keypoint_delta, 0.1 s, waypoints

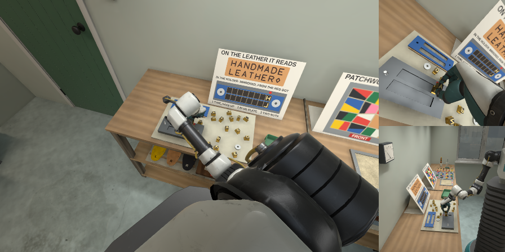R 13 658 492, -4 99 -12, 36 13 93, 5, tips 16 32 124, 16 60 125, 7 45 63, -10 43 56, -22 42 51. Base. Head -38 55. Camera 739, 0 82 57, 100 0 0

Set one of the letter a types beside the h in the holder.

R487507502503501502497500494t501515495i503485495m500500500r499500501l501499500 B500500501 E501500
